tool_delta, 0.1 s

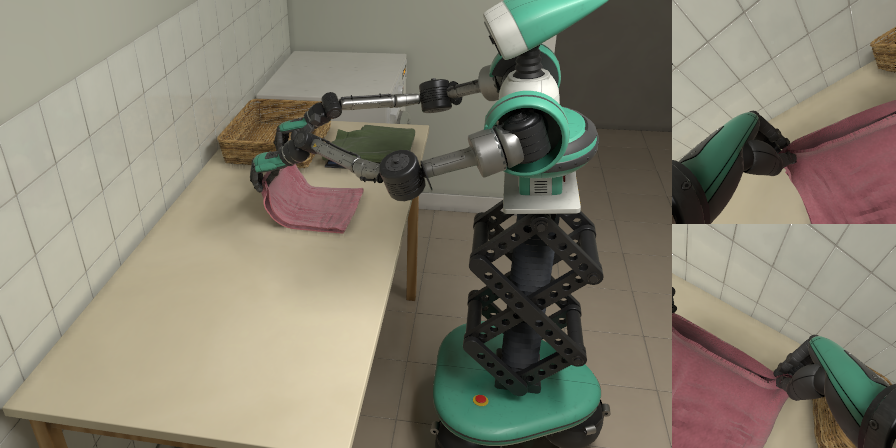R -202 917 1951, -30 95 -9, -93 -27 25, 0, tips 13 42 124, 22 52 126, 2 52 127, -13 47 121, -28 49 109. L -246 916 1759, -24 95 19, 95 27 -16, 0, tips 20 -38 125, 22 -55 127, 2 -49 126, -13 -47 122, -28 -49 109. Base. Camera 1046, -2 52 86, 100 4 0

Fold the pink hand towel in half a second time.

R500499498500500500500t508540477i496473486m503485492r500500500l500500500 L500501498500500500500t502456475i496530485m504513493l500500500 B500500500
